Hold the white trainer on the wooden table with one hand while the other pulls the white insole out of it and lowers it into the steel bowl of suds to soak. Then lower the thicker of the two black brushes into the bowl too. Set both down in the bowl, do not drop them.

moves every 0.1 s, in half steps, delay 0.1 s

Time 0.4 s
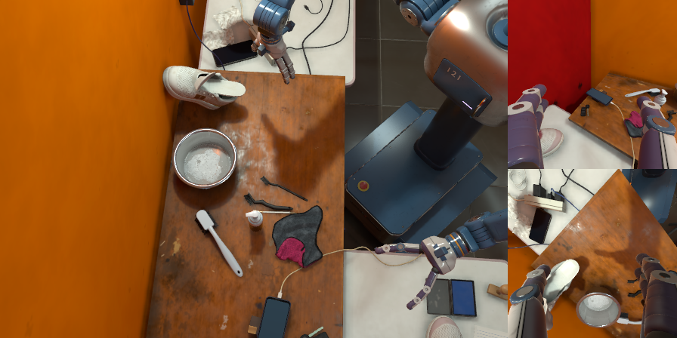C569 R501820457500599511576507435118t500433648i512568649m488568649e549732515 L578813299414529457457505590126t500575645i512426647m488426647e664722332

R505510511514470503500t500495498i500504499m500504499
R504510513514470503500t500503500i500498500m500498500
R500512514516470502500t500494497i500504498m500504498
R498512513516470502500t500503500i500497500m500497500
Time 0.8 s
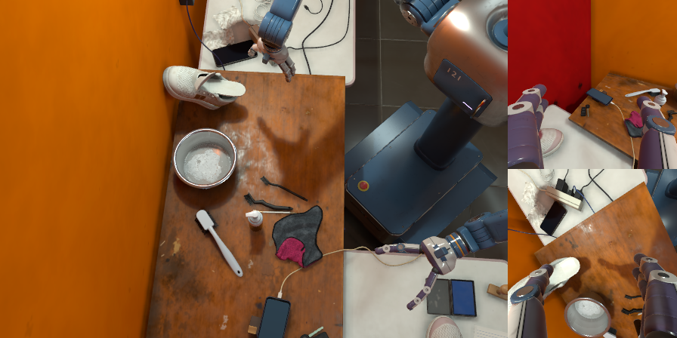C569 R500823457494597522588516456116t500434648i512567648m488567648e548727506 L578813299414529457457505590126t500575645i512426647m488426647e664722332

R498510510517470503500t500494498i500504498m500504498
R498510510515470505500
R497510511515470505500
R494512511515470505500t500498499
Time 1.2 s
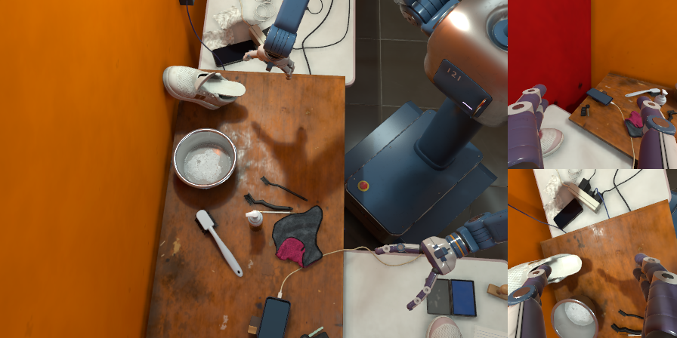C569 R498826458484594531595523480125t500428646i512570647m488570647e548723498 L578813298414529457457504590126t500575645i512426647m488426647e664722332

R494512511516470502500
R493512510516470502500
R490510510515470505500
R490510510515470505500
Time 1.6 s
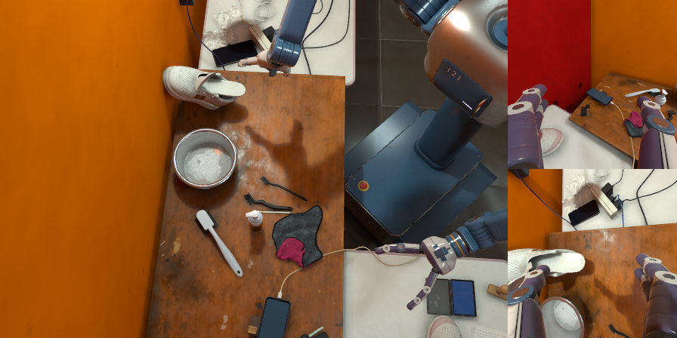C569 R495829458474589537596526506126t500428646i512571647m488571647e546722491 L578813298414529457457504590126t500575645i512426647m488426647e664722332

R491512511517470503500
R488512511517470503500
R487512509514470503500
R484512509514470503500
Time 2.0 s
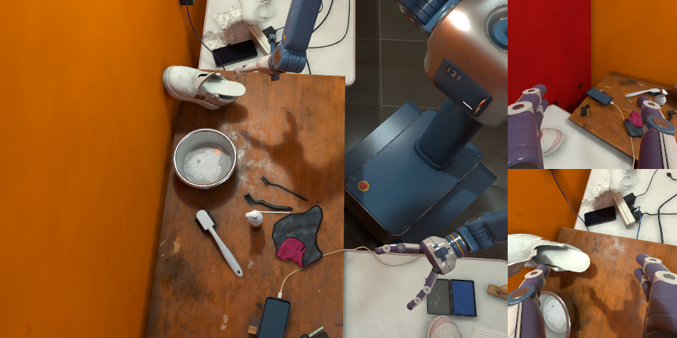C569 R492832458462583540591526531126t500428646i512571647m488571647e545723486 L578813298414529457457504590126t500575645i512426647m488426647e664722332

R484512509515470505500
R484510509515472505500
R483510511515472505500
R480512511517470503500
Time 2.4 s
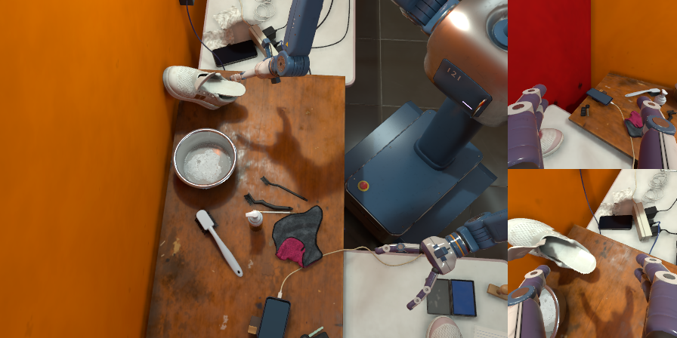C569 R487835458451577540581524554126t500428646i512571647m488571647e542725483 L578813298414529457457504590126t500575645i512426647m488426647e664722332

R480512511517468503500
R480512511517468503500
R477512511515470505500
R476512509515470505500
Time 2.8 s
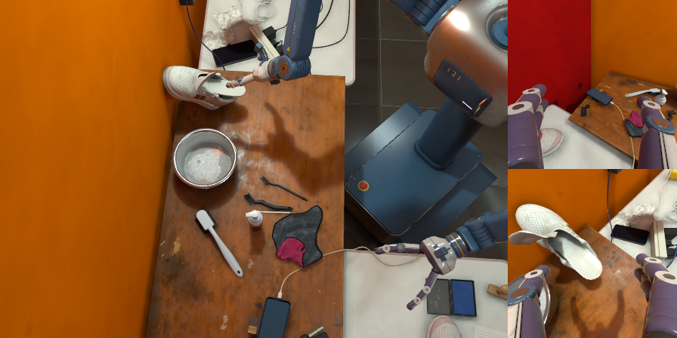C569 R481838459440571536565518574126t500428646i512571647m488571647e539730484 L578813298414529457457504590126t500575645i512426647m488426647e664722332

R474510511515470505500
R474510511517470506500
R473510512517470503500
R473510512517470503500
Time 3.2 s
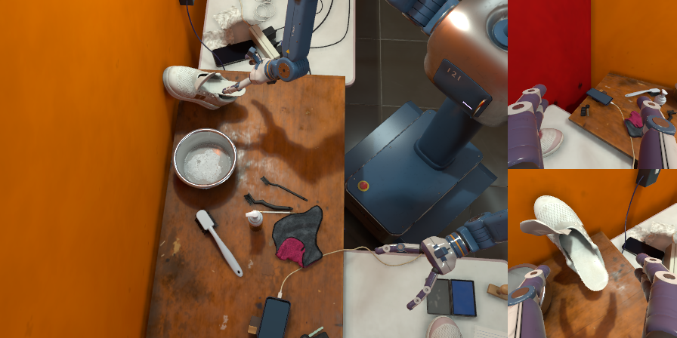C569 R474841459430565529545509589126t500428646i512571647m488571647e536735488 L578813298414529457457504590126t500575645i512426647m488426647e664722332

R473510512515470505500
R470510512515470505500
R467512512517468503500
R469510510517468503500
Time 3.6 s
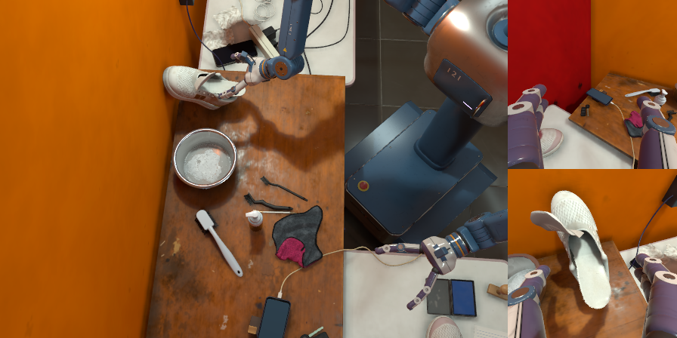C569 R467844459423560519523498597126t500428646i512571647m488571647e534742493 L578813298414529457457504590126t500575645i512426647m488426647e664722332

R473508512514472503500
R477506511511478503500
R486500511507486504500
hold
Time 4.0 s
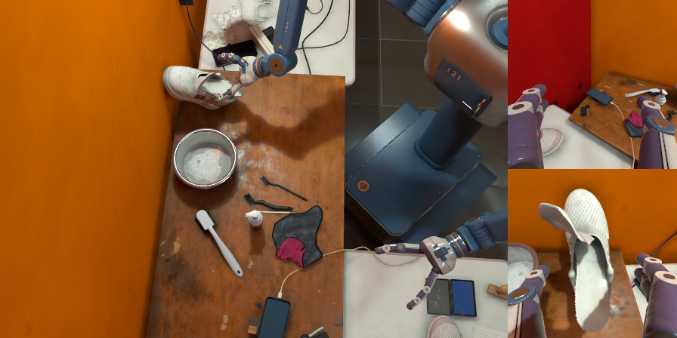C569 R461846459419557511506490599126t500428646i512571647m488571647e534746498 L577813298414529457457505590126t500575645i512426647m488426647e664722332

hold
R504496510500500500500
hold
R501496510
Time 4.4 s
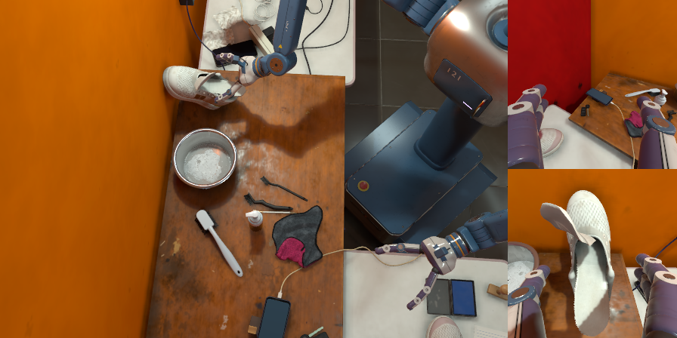C569 R461846459418557510506490599126t500428646i512571647m488571647e534746498 L578813298414529457457504590126t500575645i512426647m488426647e664722332

R493502510
R481510509
R464522509
R452530510t500503500i500499500m500499500
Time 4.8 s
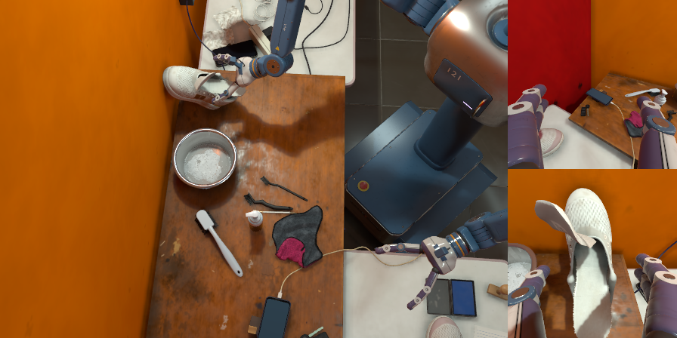C569 R456849459418557510506490599126t500428646i512571647m488571647e532747493 L578813298414529457457504590126t500575645i512426647m488426647e664722332

R449532510t500508502i500494502m500494502
R454528510t500503500i500498500m500498500
R461526512t500510502i500492502m500492502
R467522512t500499499i500501499m500501499
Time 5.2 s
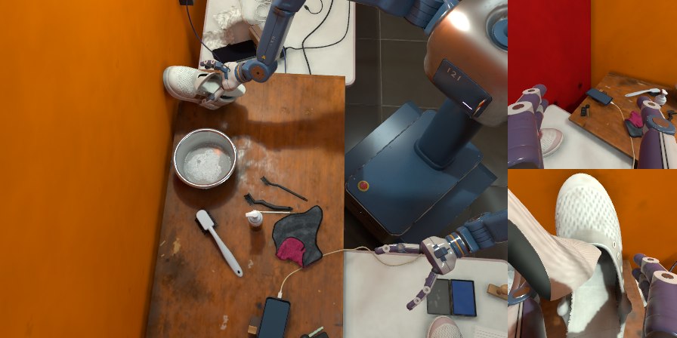C569 R445857460418557510506490599116t500434646i512567647m488567647e529752482 L577813298414529457457504590126t500575645i512426647m488426647e664722332

R474516511t500507501i500494501m500494501
R483510511t500496499i500502499m500502499
R493502510t500496499
hold
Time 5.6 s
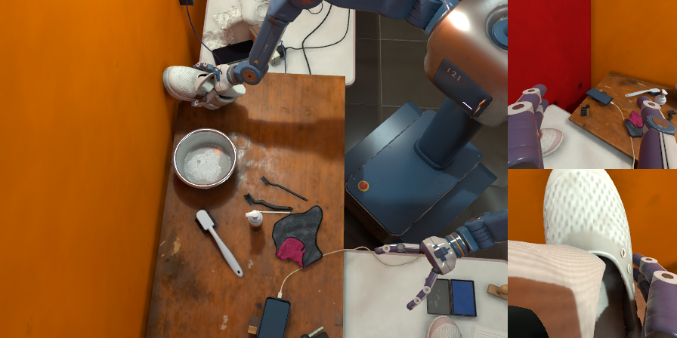C569 R440860460418557510506490599114t500434646i512565647m488565647e528756478 L577813298414529457457504590126t500575645i512426647m488426647e664722332

Rt500499499i500501499m500501499
Rt500506500i500496500m500496500
Ri500496500m500496500
Rt500505500i500496500m500496500
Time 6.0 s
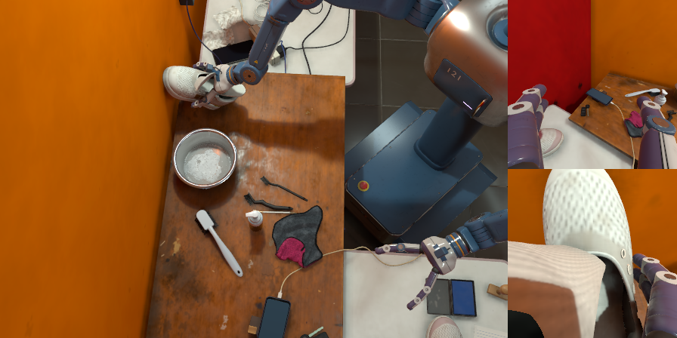C569 R441860460418557510506490599110t500437646i512563647m488563647e528756478 L578813298414529457457504590126t500575645i512426647m488426647e664722332

Ri500496500m500496500
Ri500496500m500496500
Rt500496500i500496500m500496500
Ri500496500m500496500
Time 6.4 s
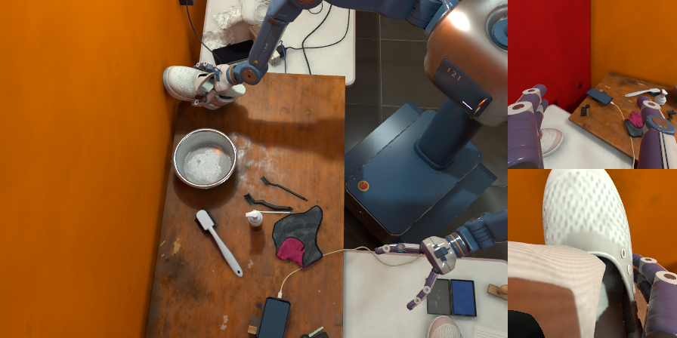C569 R441860460418557510506490599104t500438646i512559647m488559647e528756479 L578813298414529457457504590126t500575645i512426647m488426647e664722332

Ri500496500m500496500
Ri500496500m500496500
Ri500496500m500496500
Ri500495500m500495500
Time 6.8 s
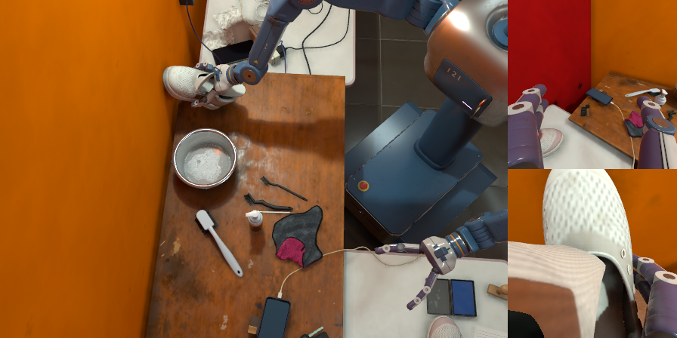C569 R441860460418557510506490599103t500435646i512555647m488555647e528756479 L578813298414529457457504590126t500575645i512426647m488426647e664722332

Ri500495500m500495500
Ri500495500m500495500
Ri500501500m500495500
Rm500495500
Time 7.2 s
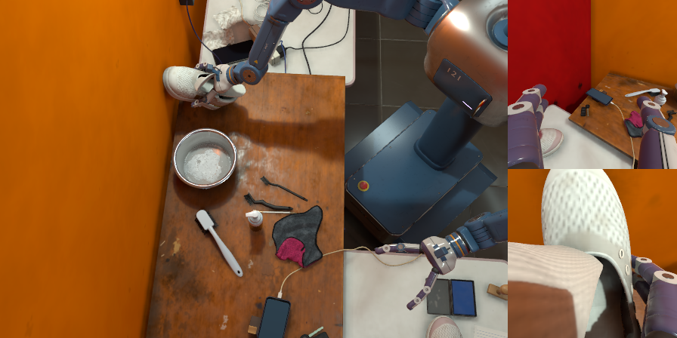C569 R441860460418557510506490599099t500435646i512552647m488549647e528756479 L578813298414529457457504590126t500575645i512426647m488426647e664722332

Rm500495500
Rt500502500i500499500m500500499
Rt500512500i500494500m500495500
Rt500522501i500487500m500489500
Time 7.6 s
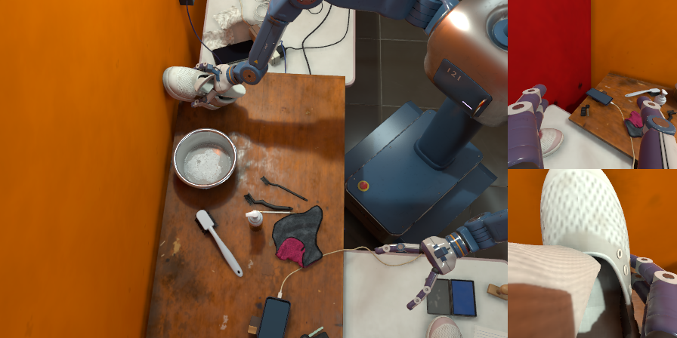C569 R441860460418557510506490599095t500438646i512552647m488547646e528756479 L578813298414529457457504590126t500575645i512426647m488426647e664722332

Rt500529500i500481500m500482499
Rt500525499i500482499m500481498
Rt500525498i500478498m500477497
Ri500477498
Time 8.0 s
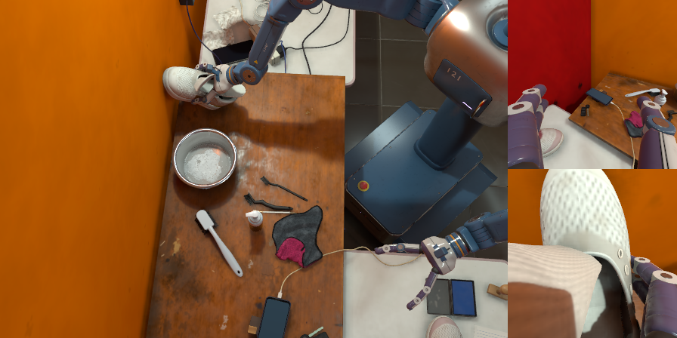C569 R440860460418557510506490599084t500447646i512549647m488546646e528756479 L577813298414529457457504590126t500575645i512426647m488426647e664722332

hold
hold
L506498500
hold
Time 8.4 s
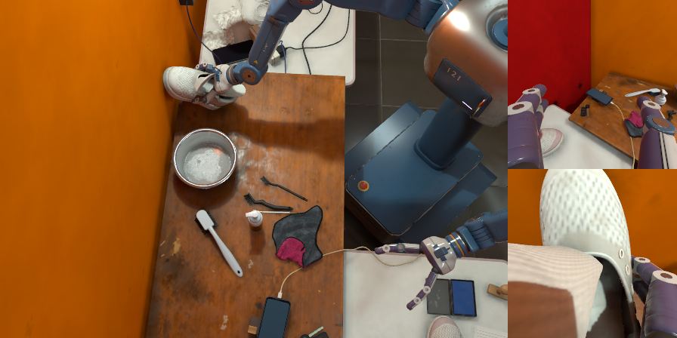C569 R440860460418557510506490599083t500447645i512549647m488546646e528756478 L577813298414529457457504590126t500575645i512426647m488426647e664722332

R504494510
R505492511
R505492511
hold
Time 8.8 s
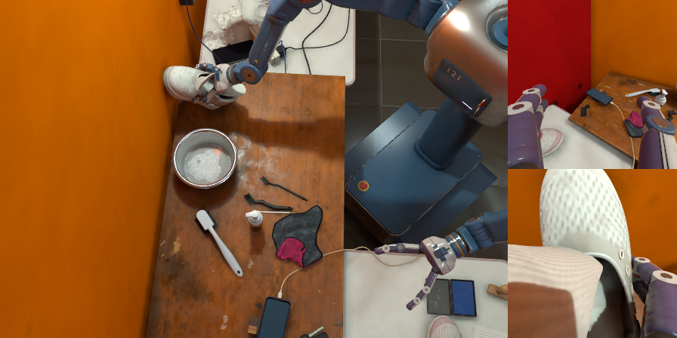C569 R441859461418557510506490599083t500447645i512549647m488546646e528756479 L577813298414529457457505590126t500575645i512426647m488426647e664722332

hold
hold
R512486507
R522476506
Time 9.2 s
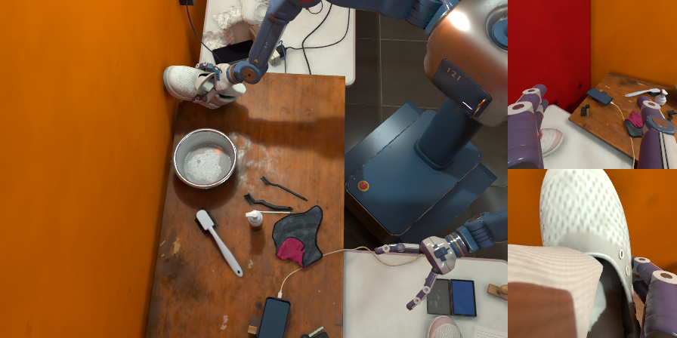C569 R441859461418557510506490599083t500447645i512549647m488546646e528755480 L577813298414529457457505590126t500575645i512426647m488426647e664722332

R535466505499502499500
R542464504494506497500
R545476504489514494500
R542492504483522491500
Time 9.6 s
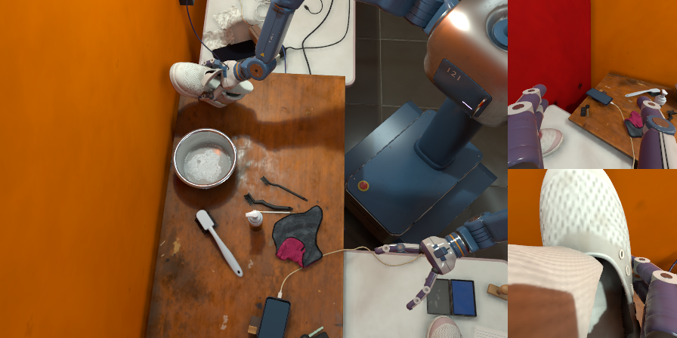C569 R449853460420559511510495599083t500447645i512549647m488546646e530749487 L577813299414529457457505590126t500575645i512426647m488426647e664722332

R541502503481526488500
R538508503479528487500
R540510501478530488500
R541510503478530488500
